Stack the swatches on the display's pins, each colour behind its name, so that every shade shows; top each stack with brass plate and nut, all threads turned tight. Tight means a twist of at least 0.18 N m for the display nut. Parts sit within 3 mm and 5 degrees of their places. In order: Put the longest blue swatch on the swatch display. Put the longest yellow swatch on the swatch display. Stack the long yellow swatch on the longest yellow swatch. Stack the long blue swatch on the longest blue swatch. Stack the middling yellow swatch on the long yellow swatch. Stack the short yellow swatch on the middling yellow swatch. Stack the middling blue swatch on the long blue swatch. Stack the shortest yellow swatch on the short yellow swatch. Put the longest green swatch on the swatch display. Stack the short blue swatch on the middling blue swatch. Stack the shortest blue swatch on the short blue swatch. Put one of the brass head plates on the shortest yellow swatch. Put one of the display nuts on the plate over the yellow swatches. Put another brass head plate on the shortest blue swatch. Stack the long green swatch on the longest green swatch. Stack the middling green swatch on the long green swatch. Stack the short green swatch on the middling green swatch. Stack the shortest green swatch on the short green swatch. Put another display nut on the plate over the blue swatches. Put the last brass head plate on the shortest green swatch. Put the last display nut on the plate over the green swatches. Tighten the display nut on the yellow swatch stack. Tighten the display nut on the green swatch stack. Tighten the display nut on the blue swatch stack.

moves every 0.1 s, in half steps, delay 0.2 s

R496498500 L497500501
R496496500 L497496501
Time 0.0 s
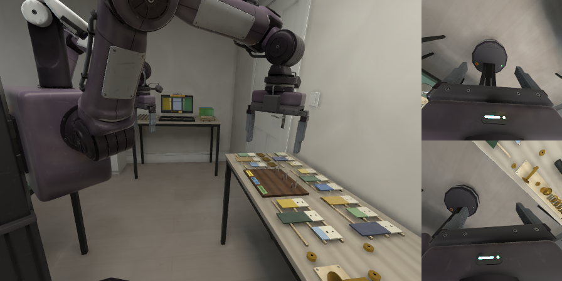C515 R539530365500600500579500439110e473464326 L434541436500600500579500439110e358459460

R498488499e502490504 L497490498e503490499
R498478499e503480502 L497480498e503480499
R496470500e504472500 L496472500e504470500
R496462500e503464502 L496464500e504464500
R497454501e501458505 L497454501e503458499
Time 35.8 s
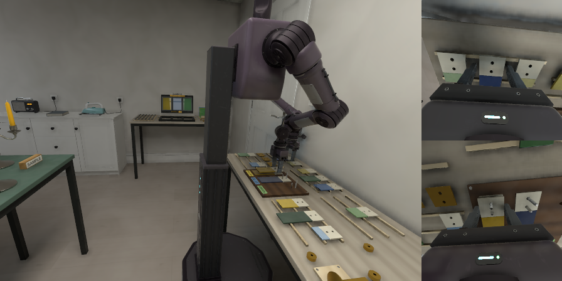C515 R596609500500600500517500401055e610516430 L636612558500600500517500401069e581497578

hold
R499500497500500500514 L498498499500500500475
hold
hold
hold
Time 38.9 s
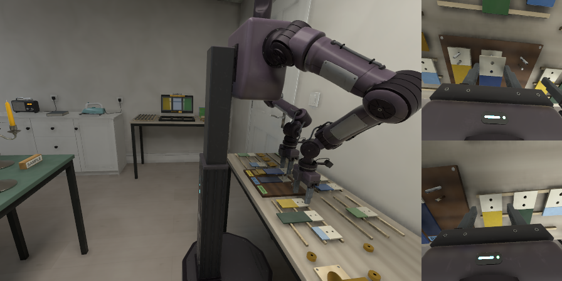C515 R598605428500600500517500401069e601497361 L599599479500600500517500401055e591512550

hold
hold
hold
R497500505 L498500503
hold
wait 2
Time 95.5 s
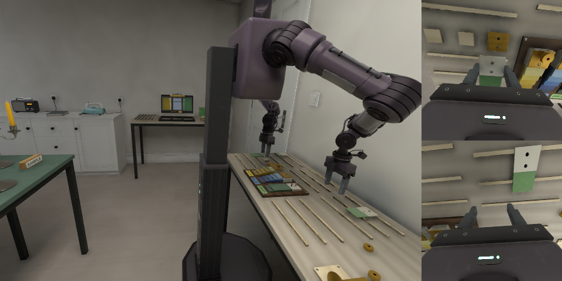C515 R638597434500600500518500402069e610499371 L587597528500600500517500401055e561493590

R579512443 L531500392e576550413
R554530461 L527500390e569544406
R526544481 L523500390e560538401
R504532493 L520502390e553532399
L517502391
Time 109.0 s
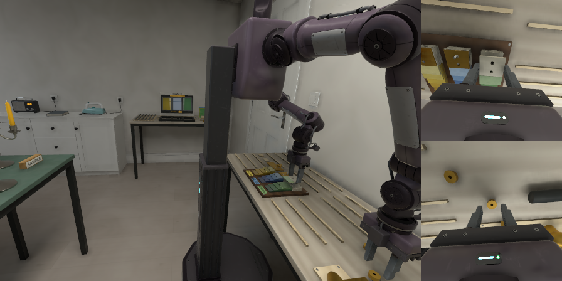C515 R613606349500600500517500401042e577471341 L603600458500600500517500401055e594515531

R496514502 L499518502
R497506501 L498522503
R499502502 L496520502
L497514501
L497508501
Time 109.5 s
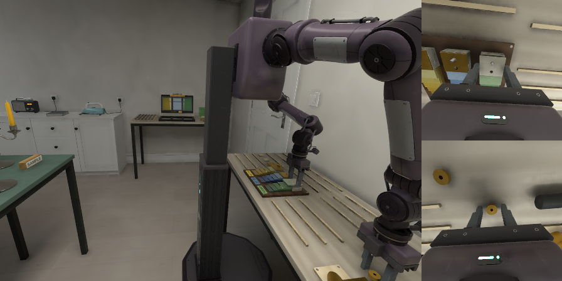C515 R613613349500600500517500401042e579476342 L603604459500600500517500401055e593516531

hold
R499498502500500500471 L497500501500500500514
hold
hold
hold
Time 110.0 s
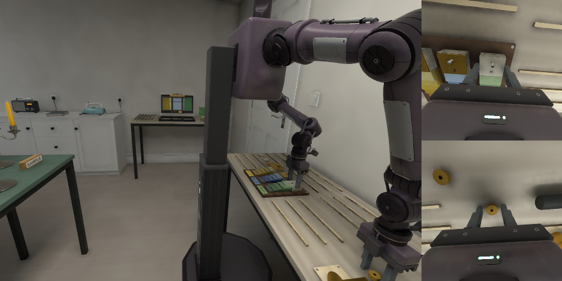C515 R613613349500600500517500401042e579476342 L603606458500600500517500401055e593517530

L499500502
hold
hold
hold
R497482501 L497484505
R497454501 L497460512
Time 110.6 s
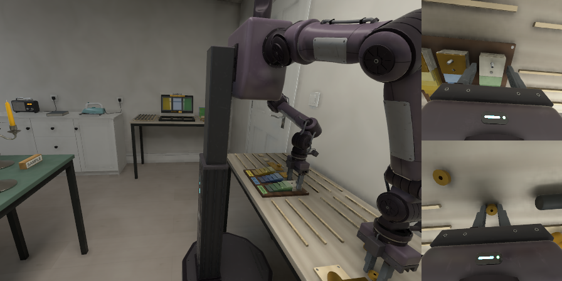C515 R613613349500600500517500401025e579476342 L603607458500600500517500401069e593517530

R496432510 L495452535e511486532
R495424527 L492464570e504484563
R493438554 L491480595500498500500e488484584
R490466585 L492492605e477484591
R489488603 L491500607e472480593
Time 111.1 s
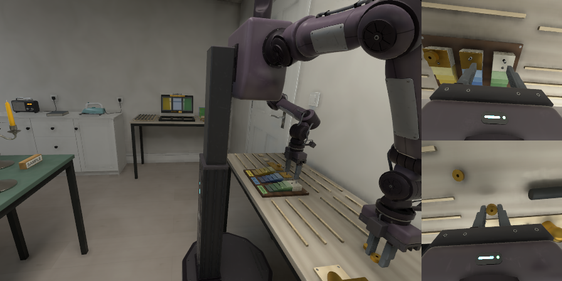C515 R613599352500600500517500401025e574467340 L602598469500600500517500402069e594514539

R489498610 L492502605
R488500608 L491500602
R485500608 L490498604
R487498609 L491500607500498500500
R487498609e545550523 L491500607e448456574
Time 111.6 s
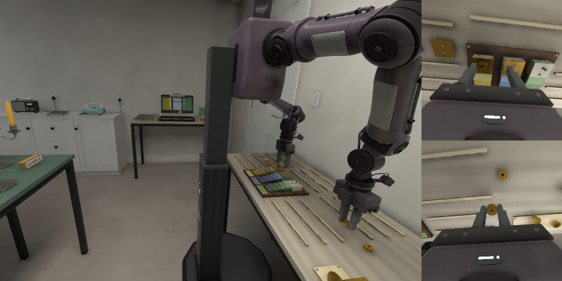C515 R610596381500600500517500401025e577470341 L601597498500600500518500402069e584508565

R489498610e551554531 L490504604e449454565
R490498609e552560538 L491510602
R487500609e554564547 L492524582
R487500609 L495542546
R488500608 L496540518
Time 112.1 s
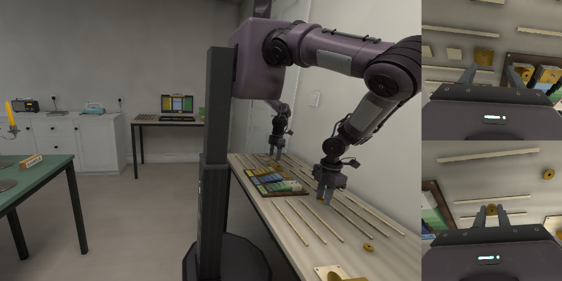C515 R608596411500600500517500401025e589485348 L599599526500600500519500402069e569497585

R488498608 L498520503
R488498608
R488500608e548556595
R490500609e544548602 L497498501
R490500609e534544605
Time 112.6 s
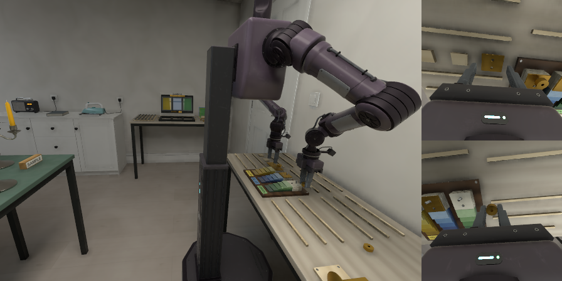C515 R605596441500600500517500401025e602503367 L598606530500600500519500402069e566497587

R490500609e526538607
R491500607e520530609
R492500598e512520599
R493502580e505512580
R495502551e502506550
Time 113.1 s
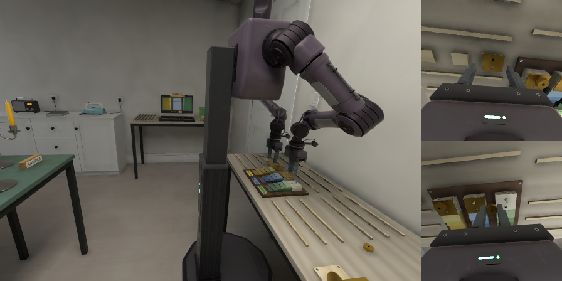C515 R603597471500600500517500401025e611514396 L598606531500600500519500402069e566497587

R497506520
hold
R498502496
hold
hold
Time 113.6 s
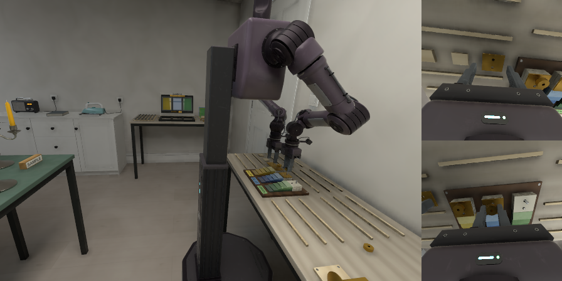C515 R603598481500600500517500401025e612516409 L598606531500600500519500402069e566497587

hold
hold
hold
R499500495 L499498495
R500500493 L500498493
hold
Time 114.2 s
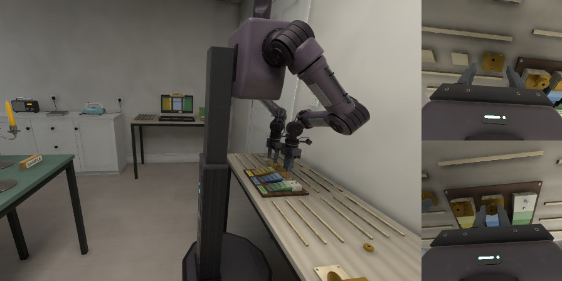C515 R602598481500600500517500401025e612516409 L598606531500600500519500402069e566497587

hold
L498500499
hold
R498500499 L498512499
R498504499 L501524498500502500500
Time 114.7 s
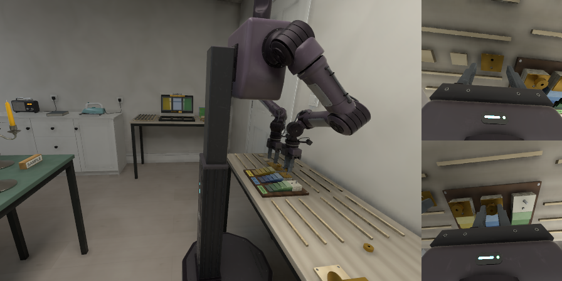C515 R603598480500600500517500401025e612516408 L599606530500600500519500402069e566497586

R499506497 L499526497500504500500
R499508497 L499520497
R498514496 L498514499
R497516498 L499506497
R498510499 L498502499
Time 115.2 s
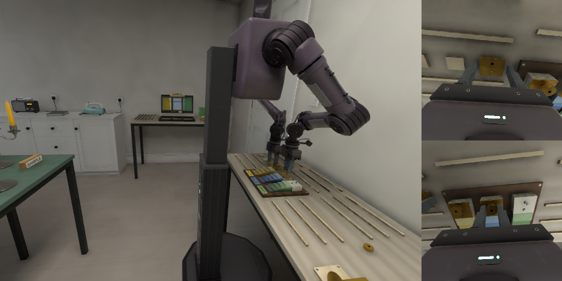C515 R603600480500600500517500401025e611517408 L599611530500600500517500401069e567499585

R498502499
hold
L498498499501500498475
hold
hold
L499498497
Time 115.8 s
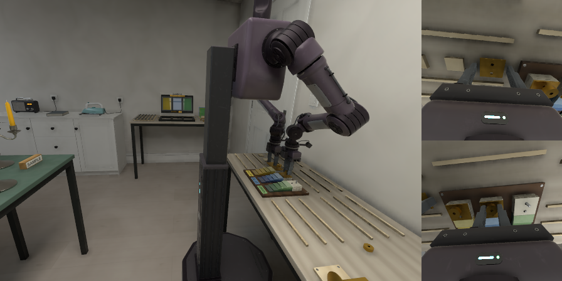C515 R603602480500600500517500401025e611517408 L599612530500600500517500401069e567500584

hold
hold
hold
hold
R498502499500500500517
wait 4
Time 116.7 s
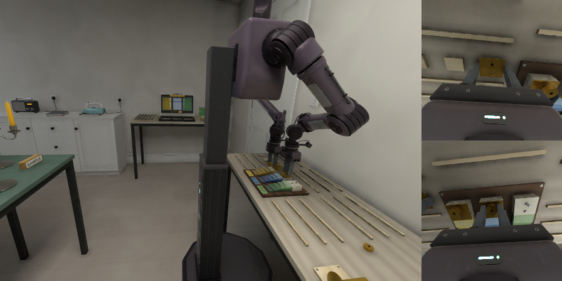C515 R603602480500600499517499401025e611517408 L599612530501600500517500401055e567500584

R498498499
R500486493 L498486499
R502462482 L498460499
R508454460e528468466 L498440487
R514470427e526458434 L500432465
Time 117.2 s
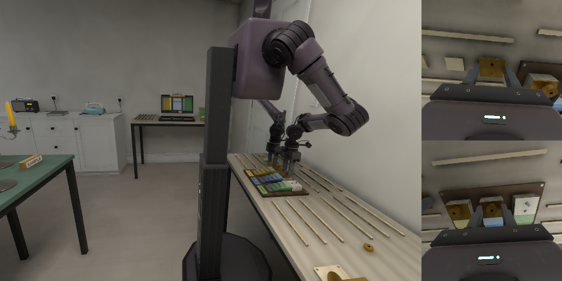C515 R603602480500600499517499401042e611517408 L599611530501600500517500401055e566499585

R523486401e506464405 L504444439
R524496391e489468395 L506472410
R524500391e480464394 L508494395e567540436
R523500392e473458399 L507500392e566542426
R522500394e462460404 L505500395e559540419
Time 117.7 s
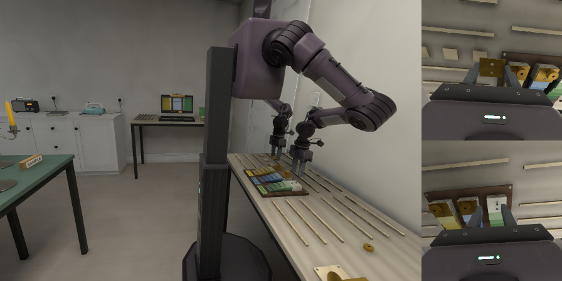C515 R607595460500600500517500401042e613508388 L600598518501600500517500401055e572500582

R522500394 L504502394
R522500394 L504502394
R524498395 L506500394
R525500394 L506500394
R524500395 L505500395e531514399
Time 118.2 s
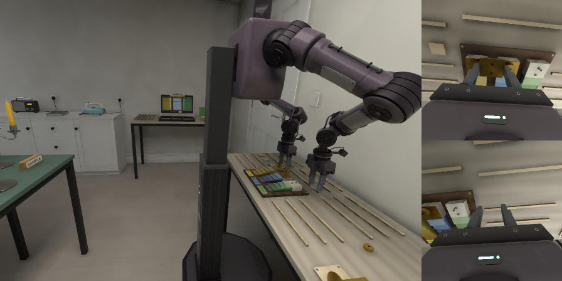C515 R614595430500600500517500401042e603496362 L602598488500600500517500401055e587511559

R522498394 L504500404e525506405
R524498395 L506500421e516502423
R523498397 L501500449
R523498397 L499504478
R523504401
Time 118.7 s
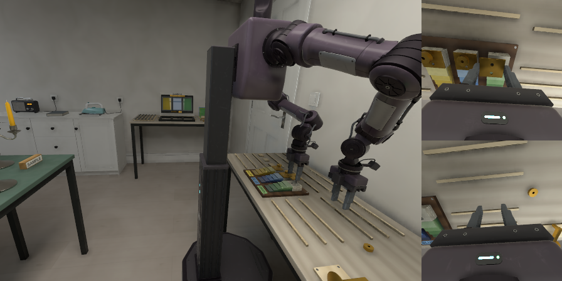C515 R621595400500600500517500401042e590482348 L604599461500600501517500401055e594515533

R521518408 L500502504
R515534425
R507550458
R501546487
R498522499
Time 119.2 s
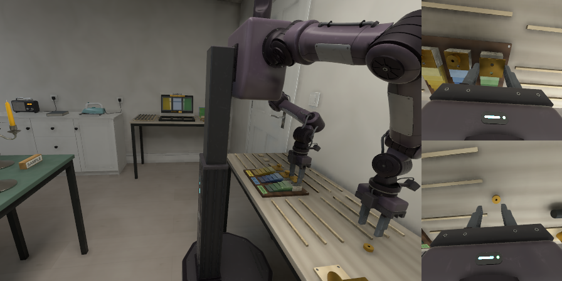C515 R627599374500600500517500401042e584477344 L604600458500600500517500401055e594515530

R498502503
hold
hold
hold
hold
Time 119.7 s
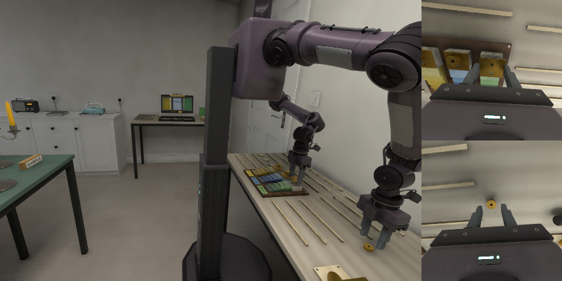C515 R628605372500600500517500401042e585480345 L604600458500600500517500401055e594515530

R498498503 L498498503
hold
R498498503
hold
hold
R497514501 L497500501
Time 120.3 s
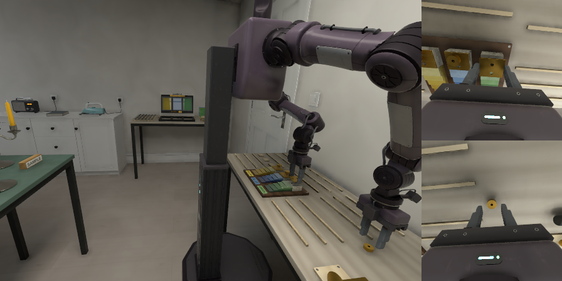C515 R628605372500600500517500401042e585480345 L604600458500600500517500401055e594515531

R497530501 L497504501
R497532501 L497508501
R497524501 L499512502
R496514502 L498518503
R497506501500500500471 L496524502500500500514
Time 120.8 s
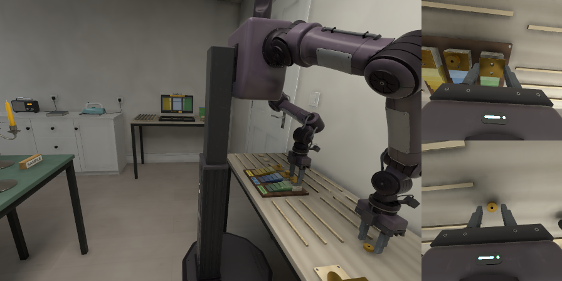C515 R628611372500600500517500401042e587483347 L604601458500600500517500401055e594515530

L497516501
hold
hold
hold
hold
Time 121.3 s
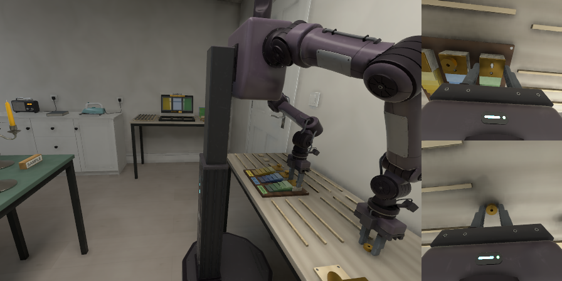C515 R628613372500600500517500401026e587485347 L604605458500600500517500401059e593516530

R499496502501500498490 L498496503
R499484502 L496474510
R496468502500492500500 L495452520500500500467
R497454501500456500500 L491456553
R497446505500416500500 L487472586
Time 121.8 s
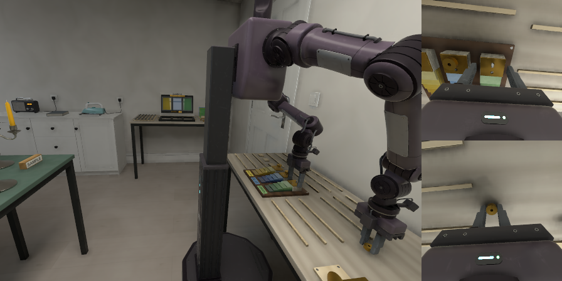C515 R628612372500600500517500401025e587484347 L604603459500600500517500401069e593516531

R495444516498396499500 L486488604e484482596
R491450527498392499500 L487496607e477478596
R487466541499390502500 L487500607e468478595
R484482556500390500500e516502505 L487502602e461474591
R484494565500392500500e523508509 L488504584
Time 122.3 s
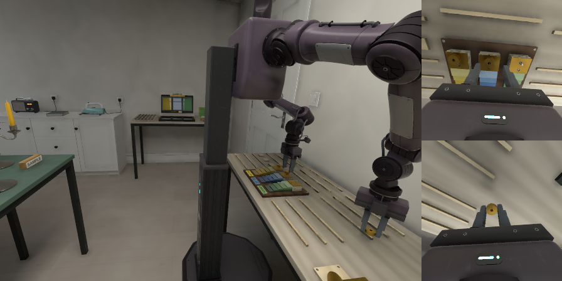C515 R627599375501600500579500439025e584476344 L601596481500600500517500401044e590512553

R482498568500390500500e525516513 L489506564
R480500567500390500500e526520516 L493504535
R480500567500392500500e527520517
R481500566500392500500e534518521
R483500567501390498500e534522525
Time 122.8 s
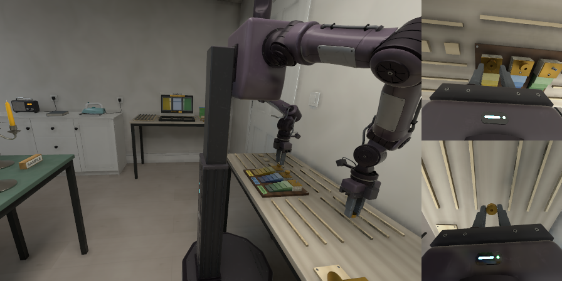C515 R623596393500600500592500539025e589478346 L599597501500600500517500401036e581507570

R482498568501390498500e536522529
R479498569500390500500
R482498568498390499500
R482498568500390500500
R482498568500392500500
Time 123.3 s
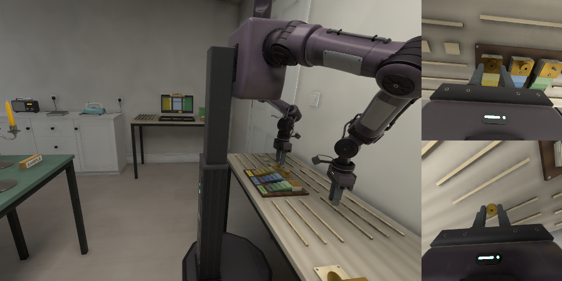C515 R618597411500600500513500599025e598484353 L599597501500600500517500401036e581507570

R481500566500392500500
R480500567500390500500e551512555
R482500568500390500500
R483498567500392500500
R481498566500392500500
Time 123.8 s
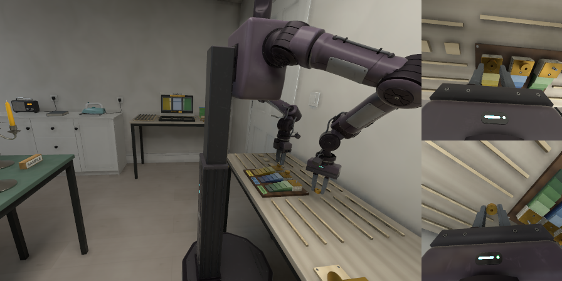C515 R613597429500600500420500561025e610489365 L599597501500600500517500401036e581507570

R480498567500390500500
R480500567500390500500
R484500565500392500500
R483498558500392500500e535488580
R486498546500390500500
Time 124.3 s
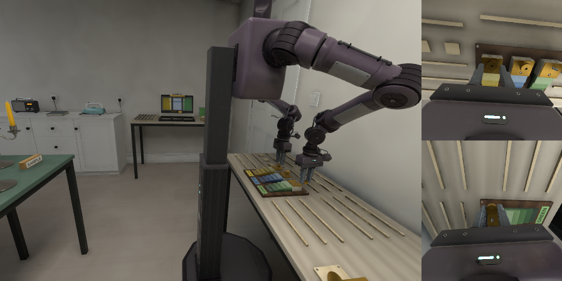C515 R609597448500600500408500461025e622491384 L599597501500600500517500401036e581507570

R489500533500398500500
R493502519502438501500
R498506503500478500500
hold
hold
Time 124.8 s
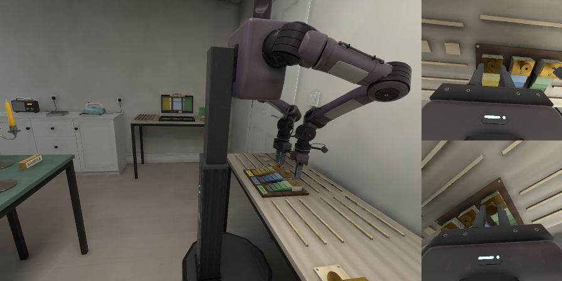C515 R606598460500600500472500404025e629488401 L599597501500600500517500401036e581507570

hold
hold
R497502501 L499510502
R497506501 L500522500
R498508499 L498522499
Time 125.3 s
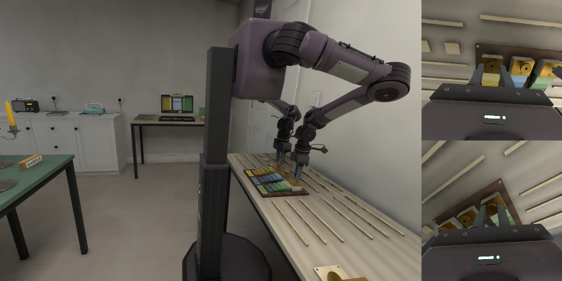C515 R606598459500600500474500403025e629488401 L599598501500600500517500401036e581507570

R498508499 L498514499500500500477
R498512499
R500516500
R500510500
hold
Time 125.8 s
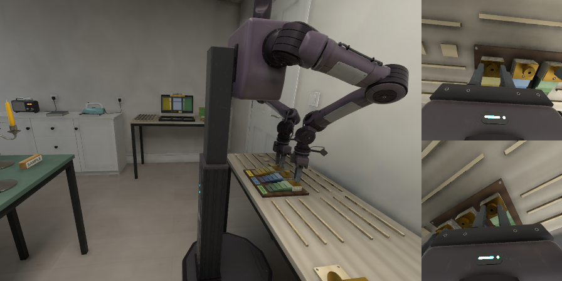C515 R606601459500600499474500403025e629489402 L599602501500600500517500401030e580508569

hold
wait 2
R499504502501550498500 L499500502500548500500
R499504502501600498500 L499500502500598500500e527476498
R499504502503616499500 L499500502500616500500
R499504502503618499500 L499500502500618500500
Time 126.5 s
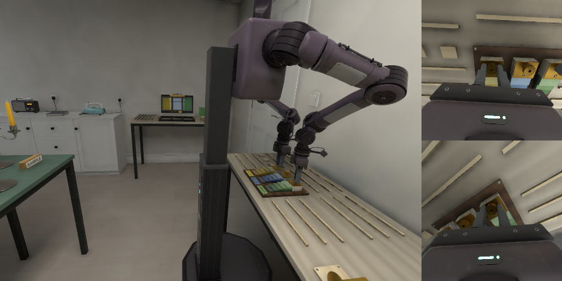C515 R606602459500600499460500408025e628491401 L599602501500600500503500400023e581507569

R497502501502620501500 L499500502500618500500e533470492
R497502501502620501500 L499500502500618500500
R497502501501618498500 L499500502500616500500
R497502501500618500500 L497500501500616500500e532468487
R497502501500618500500 L497500501500618500500
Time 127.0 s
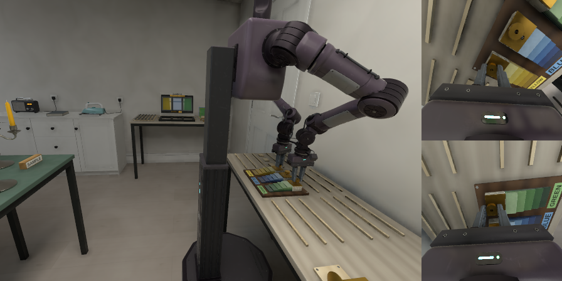C515 R606602459500600500400500495025e621501393 L599602501500600500412500453023e590500568

R497502501500618500500 L497500501500618500500
R497502501502620501500 L497498501500618500500e534464479
R497502501501620498500 L497498501500618500500
R497502501500618500500 L497498501500616500500
R497502501502618501500 L497498501500616500500e517480487
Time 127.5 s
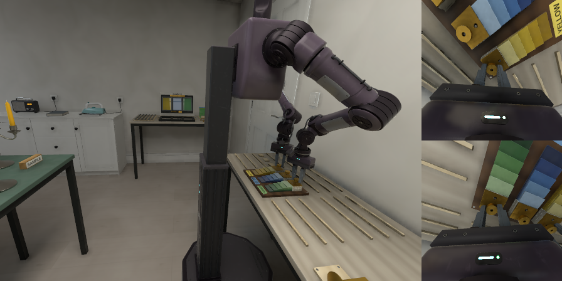C515 R606602459500600500451500587025e613509389 L599602501500600500419500559023e598491564

R496502502500618500500 L497498501500618500500e504496498
R496502502500620500500 L497498501500618500500e500500500
R496502502501620498500 L497498501500618500500e499500502
R496502502501620498500 L497498501500618500500e503496499
R498502503502618501500 L497498501500616500500e503496499
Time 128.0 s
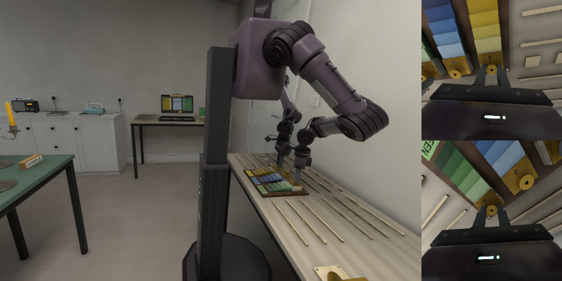C515 R606602459500600500556500583025e605516386 L599602501500600500517500599023e602487561

R498502503502618501500 L499498502500616500500e499500502
R498502503500620500500 L499498502500618500500e499500502
R498502503500620500500 L499498502500618500500e500500500
R498502503503618499500 L499498502500616500500e503496499
R499502502503618499510 L499498502500616500510e503496499
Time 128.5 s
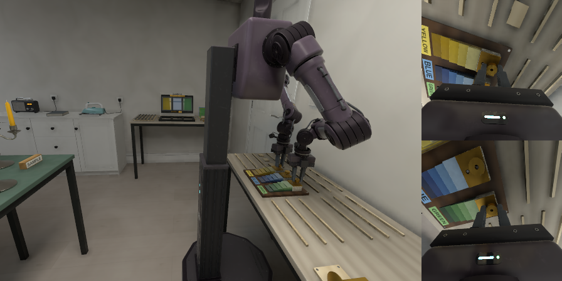C515 R606602459500600499599500485025e596523386 L599602501500600500596500528023e602487560

R499502502500620500507 L499498502500618500509
R499502502500604500500 L499498502500602500500e517478484
R499502502500520500500 L499498502500520500500
R499500502500430500500 L497498501500430500500
R500498500501392498500 L497500501500390500500
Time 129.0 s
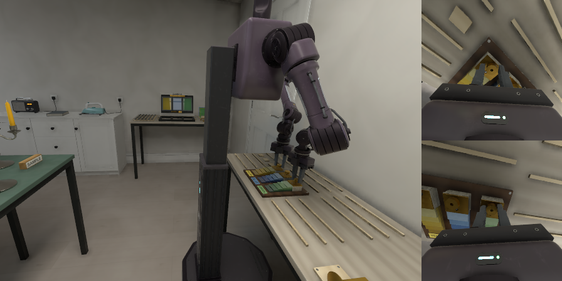C515 R606602459500600500535500406026e585529388 L599602501500600500571500430033e604484558

R497498501500384500500 L497500501500384500500
R498498499500382500500 L497500501500382500500
R498498499500382500500 L498500499500382500500
R498500499500382500500 L498498499501382498500
R498500499500384500500e541472502 L498498499501384498500
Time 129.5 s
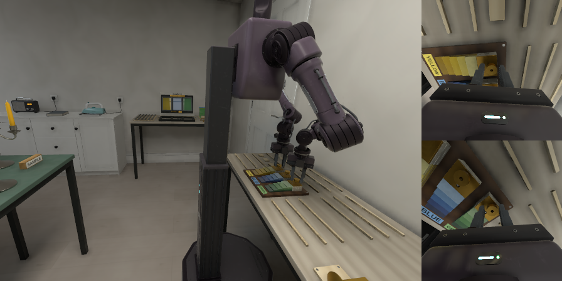C515 R606602459500600500595500469032e594524386 L599602501500600500599500512032e597492565

R497498501500384500500 L498500499500384500500
R497498501500384500500 L497500501500384500500
R498498499500384500500 L497500501500384500500
R498498499500382500500 L498500499501382498500e475524506
R498500499500382500500 L498498499501382498500
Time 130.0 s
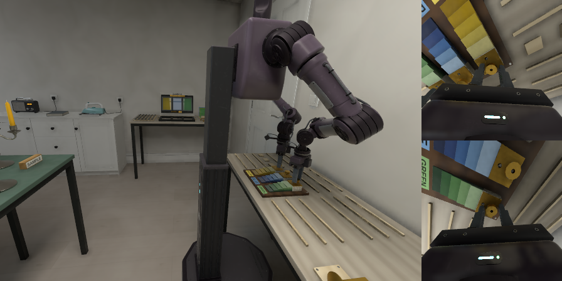C515 R606602459500600500570500572032e604517386 L599602501500600500533500594032e588501568

R500500500500382500500 L498498499500382500500
R499498502500384500500 L498500499500384500500
R497498501500384500500 L497500501500384500500
R497498501500384500500 L497500501500384500500
R498498499500382500500 L498500499501382498500
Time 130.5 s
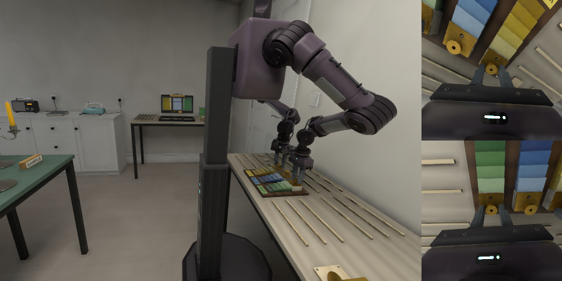C515 R606602459500600500466500594032e612510388 L599602501500600500429500571032e580508569

R498500499500384500500 L498498499501384498500e477520495
R498500499500382500500 L498498499500384500500
R498498499500382500500 L498500499500384500500
R498498499500384500500 L498500499500382500500
R497498501500384500500 L498498499500382500500
